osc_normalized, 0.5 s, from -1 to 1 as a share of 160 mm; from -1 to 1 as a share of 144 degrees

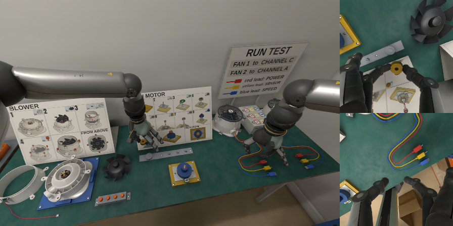R 457 -365 132, -1 -1 -100, -34 -94 1, 34, tips 0 -27 145, 23 102 129, 0 25 147, -23 102 129. L 532 125 114, 0 -1 -100, 31 95 -1, 22, tips 0 21 144, 23 -81 144, 0 -18 146, -23 -85 142. Base. Camera 139 -2 656, 74 0 -68, 0 -100 0

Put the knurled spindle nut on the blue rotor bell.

[-0.001, -0.003, -0.001, 0.000, 0.000, 0.000, 0.46, 0.000, 0.000, 0.000, 0.000, 0.000, 0.000, 0.000, 0.000, 0.000, 0.000, 0.000, 0.000, -0.327, -0.630, 0.007, -0.002, 0.000, 0.155, 0.89, 0.000, 0.000, 0.000, 0.000, 0.010, 0.005, 0.000, 0.000, 0.000, 0.000, 0.031, 0.014, 0.000, 0.000, 0.000]
